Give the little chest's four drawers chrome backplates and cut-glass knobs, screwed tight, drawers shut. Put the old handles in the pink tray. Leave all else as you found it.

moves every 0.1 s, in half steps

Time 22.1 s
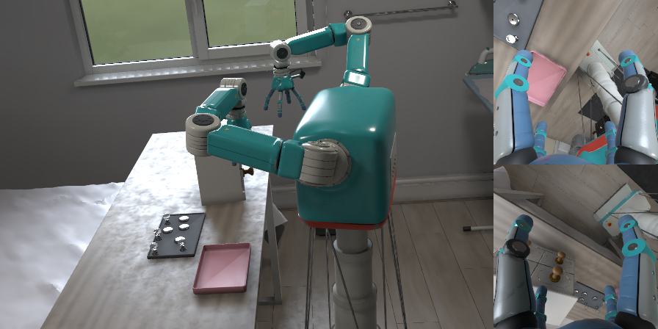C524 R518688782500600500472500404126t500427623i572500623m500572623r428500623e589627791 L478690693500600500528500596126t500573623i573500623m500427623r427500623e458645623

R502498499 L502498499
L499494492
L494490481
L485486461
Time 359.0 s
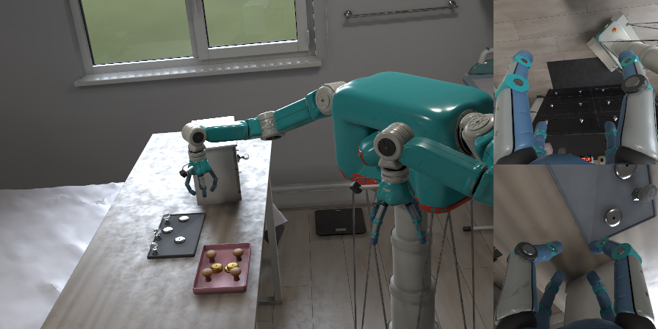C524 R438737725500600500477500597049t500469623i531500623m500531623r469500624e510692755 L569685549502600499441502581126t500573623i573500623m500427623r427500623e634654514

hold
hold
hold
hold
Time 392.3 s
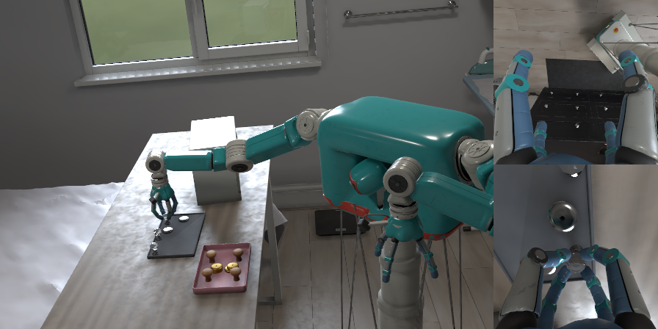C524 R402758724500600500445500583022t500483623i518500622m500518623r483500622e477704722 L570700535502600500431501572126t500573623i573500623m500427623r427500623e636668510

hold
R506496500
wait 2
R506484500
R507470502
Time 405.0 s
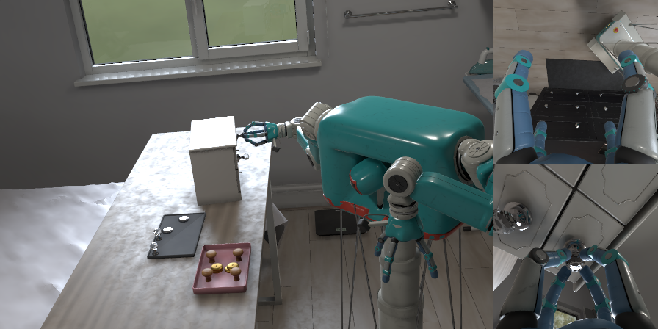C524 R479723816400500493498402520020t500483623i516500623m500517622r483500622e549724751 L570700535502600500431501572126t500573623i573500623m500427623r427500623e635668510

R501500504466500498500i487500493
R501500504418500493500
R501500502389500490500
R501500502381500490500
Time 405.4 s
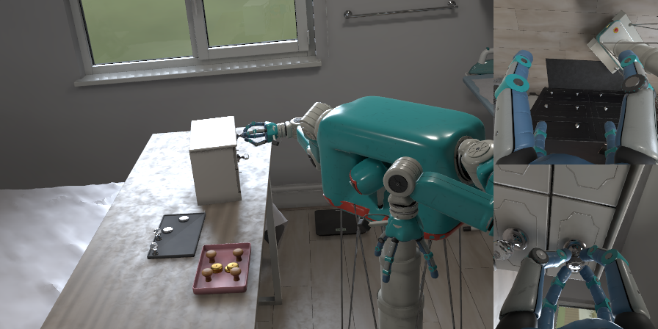C524 R479723816400500493495424564020t500483623i516500622m500517622r483500622e550724751 L570699535502600500431501572126t500573623i573500623m500427623r427500623e635668510

R501502504381500490500
R501502504381500490500
R501502504381500490500
R501500504381500490500
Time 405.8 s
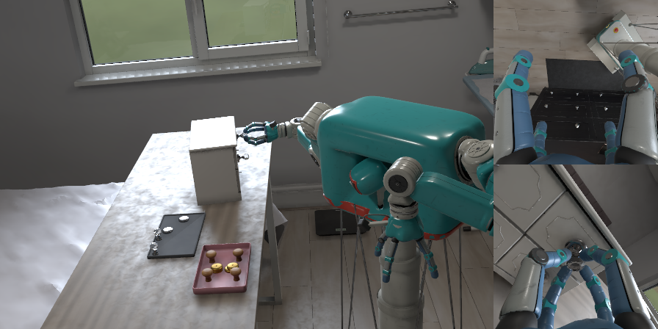C524 R479723816400500493493502600020t500483623i516500622m500517622r483500622e552723752 L570700535502600500431501572126t500573623i573500623m500427623r427500623e635668510

R501500504381500490500
R501502504381500490500
R501502504381500490500e506508492
R501500502381500490500
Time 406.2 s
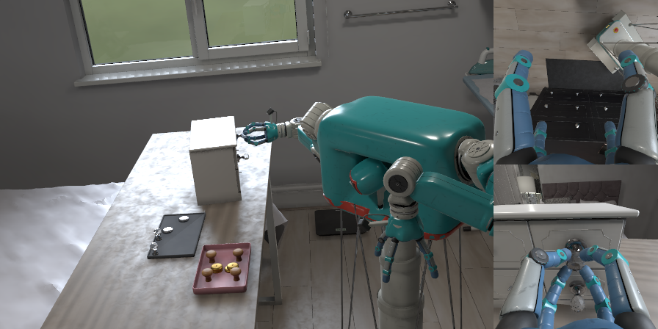C524 R479723816400500493496579562020t500483623i516500622m500516622r483500622e555722752 L570700535502600500431501572126t500573623i573500623m500427623r427500623e635668510

R501500502381500490500
R501500504381500490500
R501500504381500490500
R501500502384500492500t500508496i489500495m500490495r512500494
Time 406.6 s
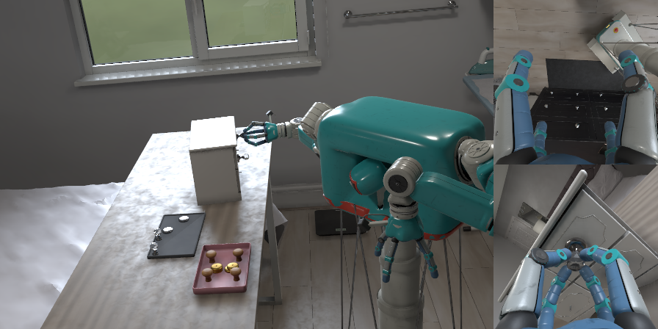C524 R479723816400500493502597478020t500483623i516500622m500517622r483500622e557721753 L570699535502600500431501572126t500573623i573500623m500427623r427500623e635668510

R501500504416500494500t500504498i495500498m500495498r505500498
Rt500499500i501500500m500501500r499500500
R503500503528500503500t500498500i502500500m500502500r498500500
R506500504584500506500t500497500i503500500m500503500r497500500
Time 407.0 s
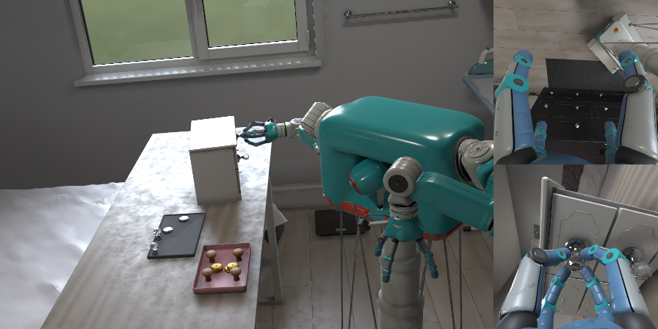C524 R479723816400500493503588452023t500481623i518500623m500518622r481500623e558720753 L570699535502600500431501572126t500573623i573500623m500427623r427500623e635668510

R506500504612500508500t500496500i504500500m500504500r496500500
R503498503619500510500t500494500i505500500m500505500r495500500
R503498503619500510500t500495500i505500500m500505500
R501500504619500510500t500497500m500504500r497500500
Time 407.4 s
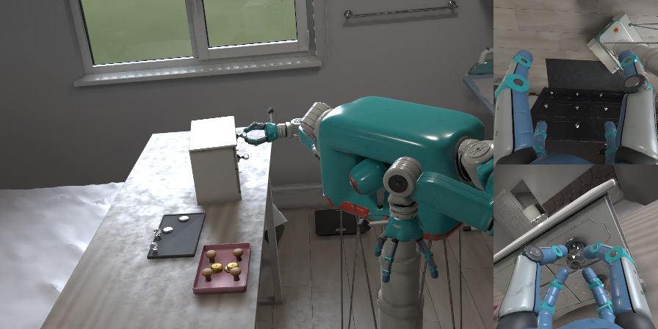C524 R479723816400500493498593536033t500476623i522500622m500522622r477500623e556722752 L570700535502600500431501572126t500573623i573500623m500427623r427500623e635668510

R501500504617500510500i503500501m500503501
R501500504616500508500
R504500505618500508500
R503500503619500510500
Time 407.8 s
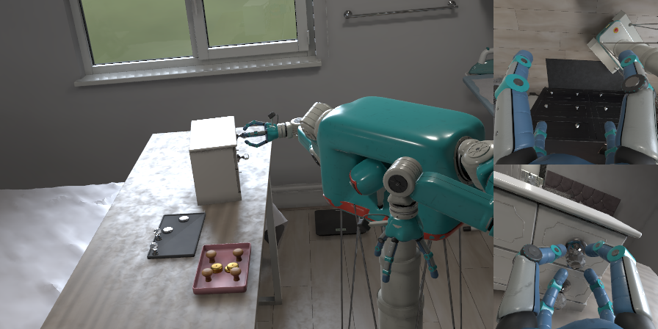C524 R479723816400500493494532595037t500475623i525500623m500525623r475500623e553723752 L570699535502600500431501572126t500573623i573500623m500427623r427500623e635668510

R501500504619500510500
R501498504619500510500
R501498504619500510500
R503500503619500510500t500501500i498500500m500498500r501500500
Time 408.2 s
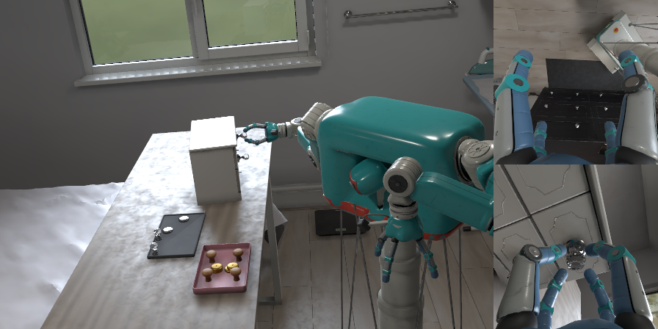C524 R479723816400500493494447584037t500475623i525500623m500525623r475500623e550724751 L570699535502600500431501572126t500573623i573500623m500427623r427500623e635668510

R501500504619500510500t500502500i496500499m500496499r503500500
R501500504616500508500t500501500i499500500m500499500r500500501
R501500504582500505500t500505500i495500500m500495500r504500500
R501500504534500502500r504500500
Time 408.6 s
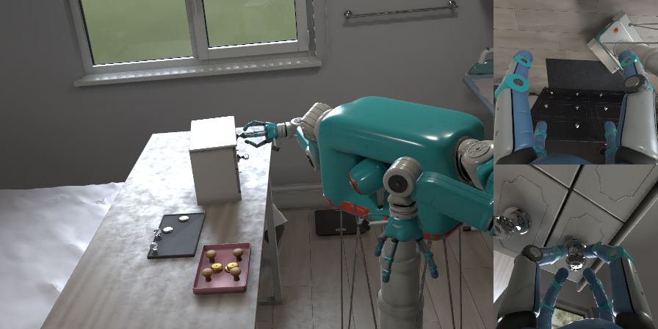C524 R479723816400500493498404526034t500476623i523500623m500523623r476500623e549725751 L570699535502600500431501572126t500573623i573500623m500427623r427500623e635668510

Rt500505500i495500500m500495500r505500500
Rt500505500i495500500m500495500r505500500
Rt500501500i497500499m500497499r502500499
Rt500505498i492500497m500492497r507500497
